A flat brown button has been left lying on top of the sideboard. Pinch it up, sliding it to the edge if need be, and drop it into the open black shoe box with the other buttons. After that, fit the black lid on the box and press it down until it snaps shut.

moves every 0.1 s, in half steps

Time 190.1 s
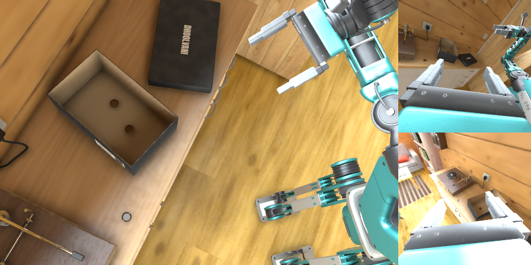C572 R543656330420542457448486584094e602692396 L571682227447518583576466556094e639728153

hold
hold
Re490504498
hold
R498500500500500500460e483510495
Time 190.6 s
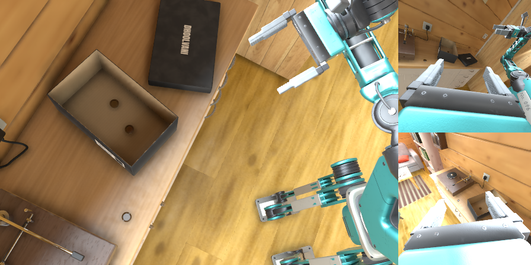C572 R543656330420542457448486584094e600692395 L571682227447518583576466556094e639728153

R493510495500500500460
R485522485500500498464
R474538477501500496500
R465552469501500496500
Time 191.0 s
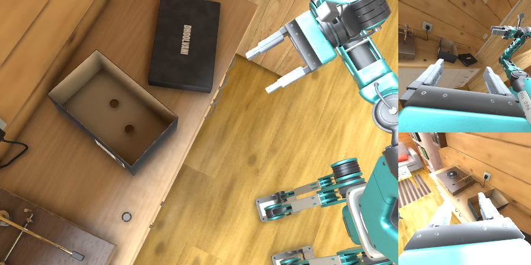C572 R540661327421543457448487584058e597695394 L571682227447518583576467556094e639728153

R456564461499500494500
R451572456499500494500
R448574453501498494500e475524483
R448574453501498494500e466530475
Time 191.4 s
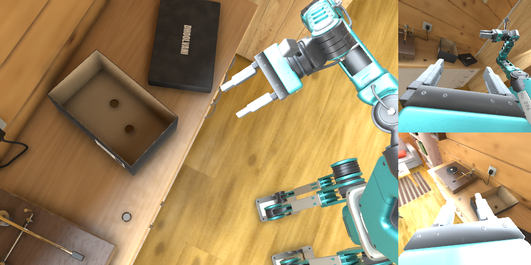C572 R530676318423547457446489584049e593700391 L571682227447518583576467556094e639728153

R448574453501500494500e461540470
R448576453499500494500
R448576453499500494500
R448576453501500492500
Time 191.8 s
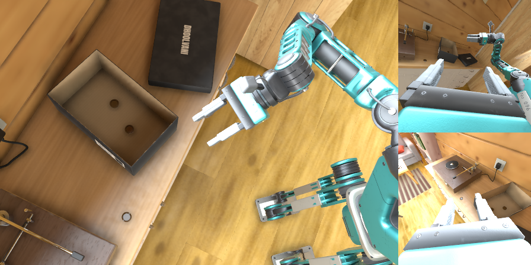C572 R518693307426551457446492584049e584710384 L571682227447518583576466556094e639728153

R448574453501498494500
R448574453501498494500e475534463
R449576456501500494500e476528463
R449574456499500494500
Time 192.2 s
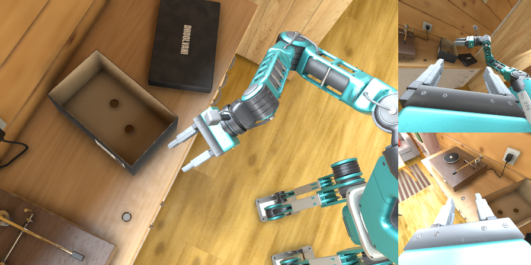C572 R506710297429555457445493583049e578718374 L571682227447518583576467556094e639728153

R448576453499500494500
R448576453501500494500
R447576455501500494500
R447576457499500494500
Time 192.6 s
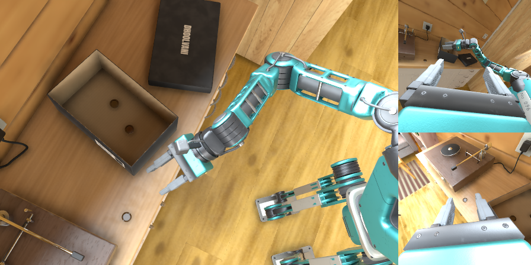C572 R495727286432559457444496583049e573725363 L571682227447518583576466556094e639728153

R449578458499500494500
R451580458501500494500
R454582463501500494500
R457586467499500494500
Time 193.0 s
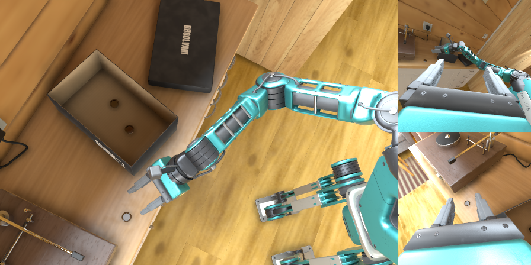C572 R484745276435562457443498582049e570730351 L571682227447518583576466556094e639728153

R464590475
R469592480500500498500
R476588487
R480576490498502498500
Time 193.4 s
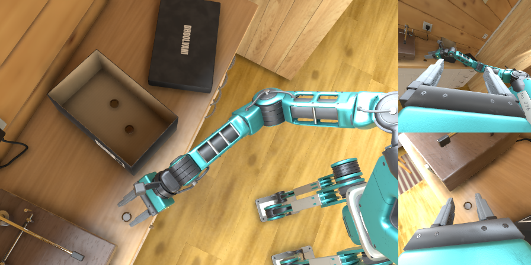C572 R477765271436564456443499582049e569735341 L571682227447518583576466556094e639728153

R487560495
R491542496
R494530497500500500500
R494522499
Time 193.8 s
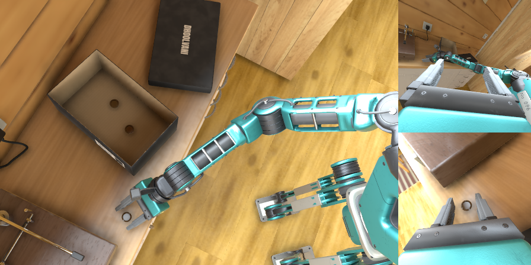C572 R475775270437564456443500582049e569736337 L571682227447518583576466556094e639728153

R498512500
hold
hold
hold
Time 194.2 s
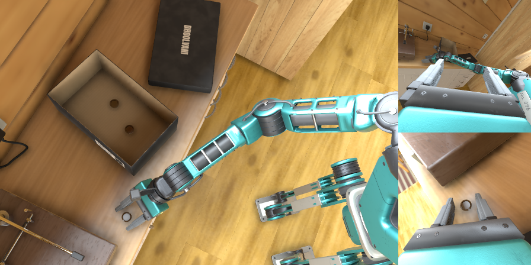C572 R475777270437564456443500582049e570737336 L571682227447518583576466556094e639728153

R498502502500500500460
R498502502502500500460
R500502500500500500460
R500500500
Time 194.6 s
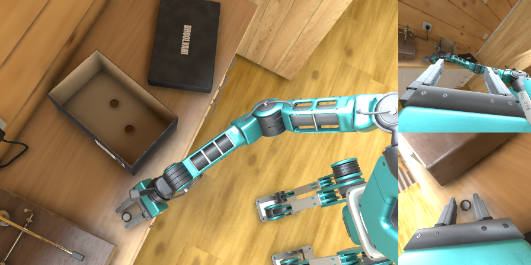C572 R474777270437564456443500582035e569737336 L571682227447518583576466556094e639728153

R500500502500500500460
hold
hold
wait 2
R500486500500504498500
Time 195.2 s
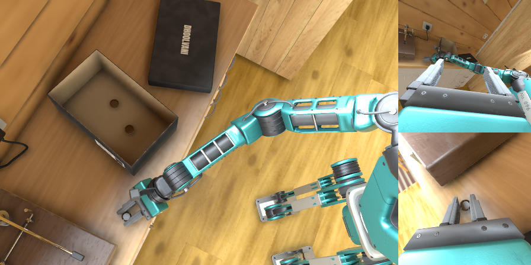C572 R474777270437564457443500582027e569737336 L571682227447518583576466556094e639728153

R500466500500506498500
R498442502501510496500
R497426504501514496500
R497410504501518496500
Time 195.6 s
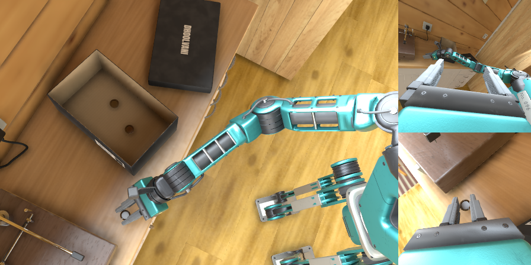C572 R474765270435566462450501586027e568734337 L571682227447518583576466556094e639728153

R499402506501522494500
R498400520500526492500
R499410536500530490500
R497434558502534490500
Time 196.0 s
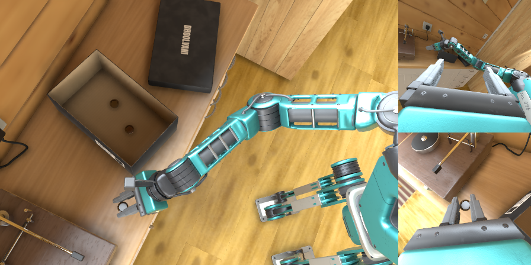C572 R474744275433570475468503595027e563727336 L571682227447518583576466556094e639728153

R498460573502534490500e490472522
R498482585500534490500e495474538
R498496595500536490500
R500502598502536490500e503482539
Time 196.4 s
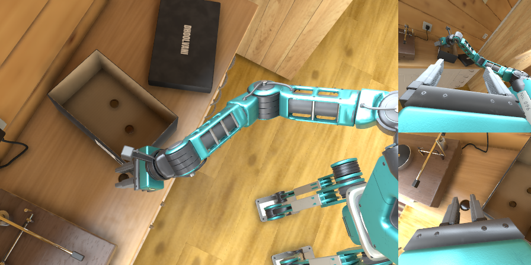C572 R473739293434575493495504600027e562722343 L571682227447518583576466556094e639728153

R500502596502534490500e502476541
R500500596502534490500
R500504598502536490500
R498510597502536490500
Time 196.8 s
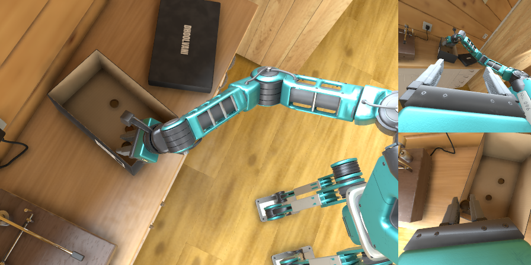C572 R473739315440579512522502598027e563718350 L571682227447518583576466556094e638728153

R496520595500534490500e503480525
R489542588501528492500e504486521
R483564576501520494500
R478584553500512498500
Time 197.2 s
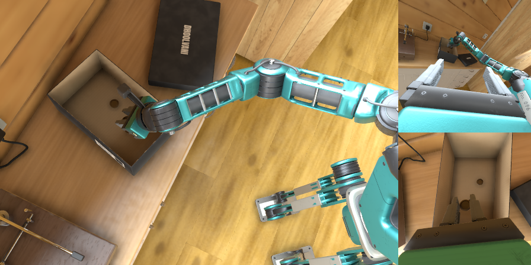C572 R471748334450583524543500591027e563716354 L571682227447518583576466556094e639728153

R475590534500506500500
R477584522e497510483
R481568517e495504485
R486546510
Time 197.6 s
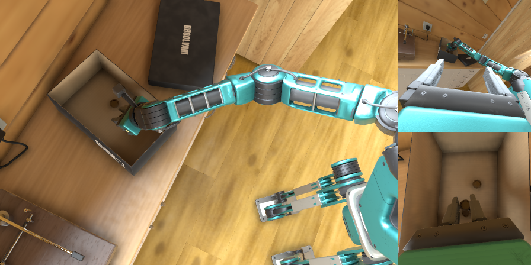C572 R466766341450583525545500589027e563719351 L571682227447518583576467556094e639728153

R493530505500498500518
R498514502
R500504498500500500500
hold
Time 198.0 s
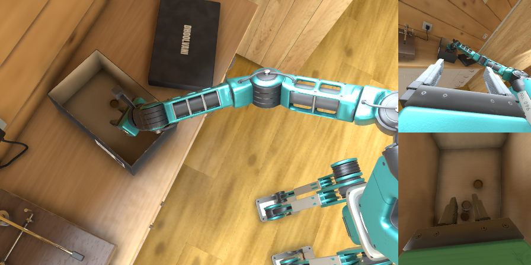C572 R465770341450583525545500589040e563719349 L571682227447518583576466556094e639728153

hold
hold
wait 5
R498500500e501508492
Re502514488
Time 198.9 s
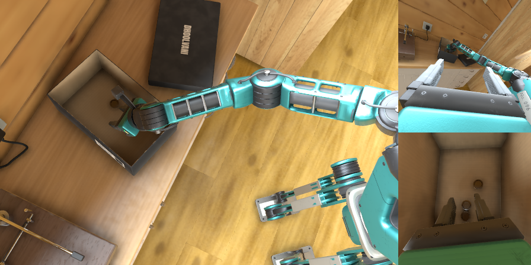C572 R465770341450583525545500589045e563720348 L571682227447518583576466556094e639728153

hold
hold
R500498500
hold
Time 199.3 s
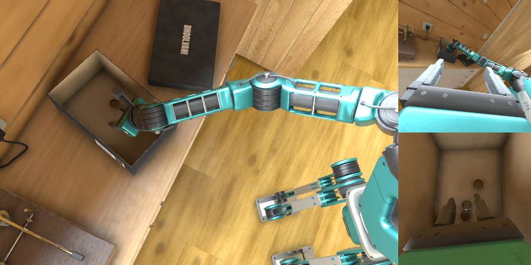C572 R465770341450583525545500589045e563721348 L571682227447518583576466556094e639728153

hold
hold
R502486498
R507470495e501486518
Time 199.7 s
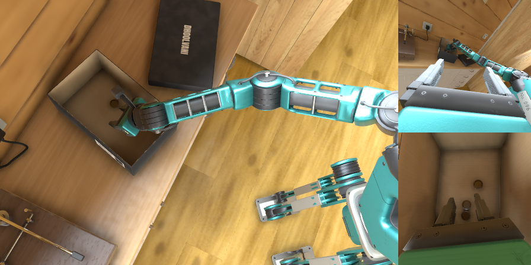C572 R465768341450583525545500589045e563721348 L571682227447518583576466556094e638728153

R512450490498502502500e500474531
R517434487496502501500e502472533
R519420483494502501500
R523410486494504501514
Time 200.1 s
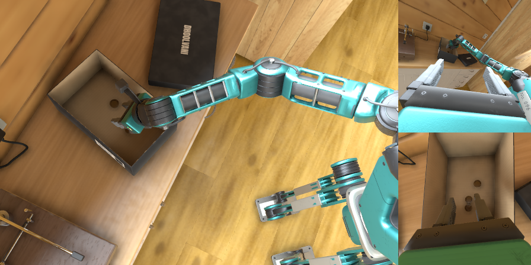C572 R469752338450583523546503589045e564715355 L571682227447518583576466556094e639728153

R533410500491506502500
R541422520487508504500
R548452550481510505500
R551478573477510506500
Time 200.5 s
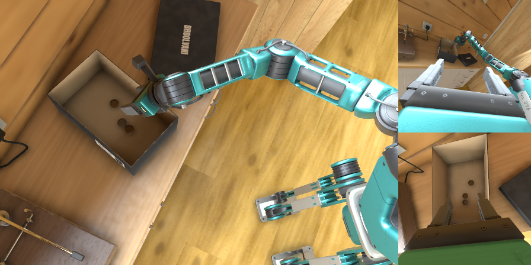C572 R479738345448584517551515584059e569712366 L571682227447518583576466556094e639728153

R551494583476512508500
R553500585476512508500
R551502585476512508500
R551500585477512506500
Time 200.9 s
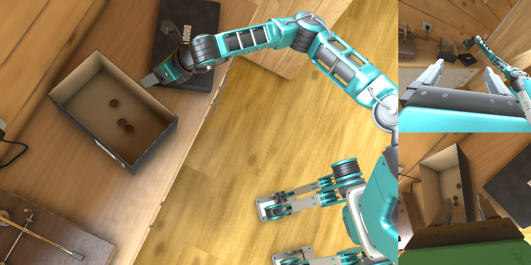C572 R490738364444583506557533575059e586708385 L571682227447518583576466556094e639728153

R551502583477512506500
R552504581476512508500
R550512579474514509500
R547518576472514509500
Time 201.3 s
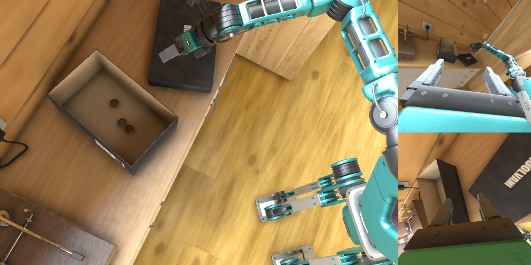C572 R502740381439579496562550561059e605689397 L571682227447518583576466556094e639728153

R541524571470514509500e550416505
R536528566470516510500e536458503
R533536561470516510500e529492506
R532542555470516509500
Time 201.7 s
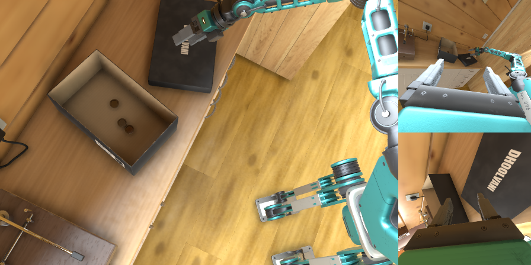C572 R510747396433573486563566540059e614677398 L571682227447518583576466556094e639728153

R529544550470516509500
R528544546472514509500
R522546535478512506500
R516546523485508503500
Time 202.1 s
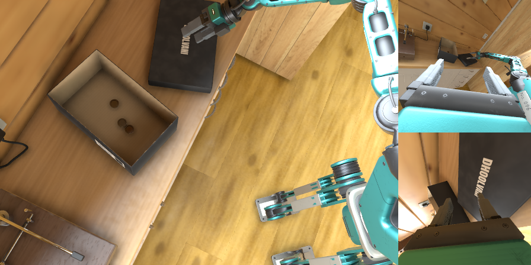C572 R515757405427565481562576520059e617683400 L571682227447518583576466556094e639728153

R510538512491504502500
R503526505
R502514500
hold
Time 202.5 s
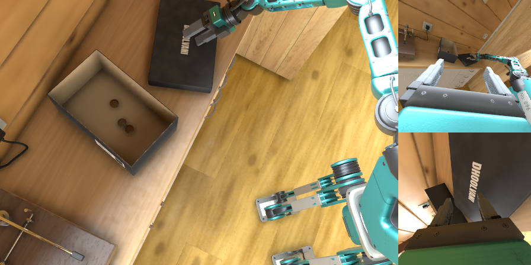C572 R516761406426564480562577517059e616686400 L571682227447518583576466556094e639728153

hold
hold
hold
Re494496499
Re488490498
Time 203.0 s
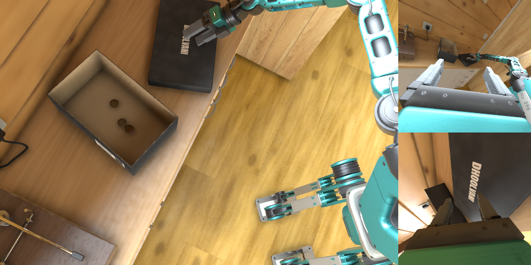C572 R516761406426564480562577518059e616686400 L571682227447518583576466556094e639728153

hold
Re493488497
hold
Re489486496
